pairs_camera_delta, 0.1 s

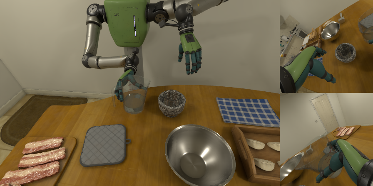R -33 2 674, 47 80 -38, -85 29 -44, 96, tips 15 -23 116, 20 107 124, 3 102 125, -13 99 121, -27 98 106. L 206 -128 684, 7 76 65, -18 -63 75, 96, tips 15 9 124, 21 -103 125, 4 -102 125, -13 -103 122, -27 -101 104. Camera 587, -7 -75 -66

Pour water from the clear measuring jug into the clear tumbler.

R: position x=+15 y=+13 z=-25 rotation rx=-1.7 ry=-7.3 rz=-2.8 thumb thumb_x=+2 thumb_y=+30 thumb_z=+9 index index_x=+0 index_y=-19 index_z=+5 middle middle_x=+0 middle_y=-15 middle_z=+0 ring ring_x=+1 ring_y=-7 ring_z=+1 little little_x=+0 little_y=+0 little_z=+0 | L: position x=+0 y=+0 z=+0 thumb thumb_x=+0 thumb_y=-1 thumb_z=+0 index index_x=+0 index_y=+0 index_z=+0 middle middle_x=+0 middle_y=-1 middle_z=+0 ring ring_x=+0 ring_y=+0 ring_z=+0 little little_x=+0 little_y=-2 little_z=-1
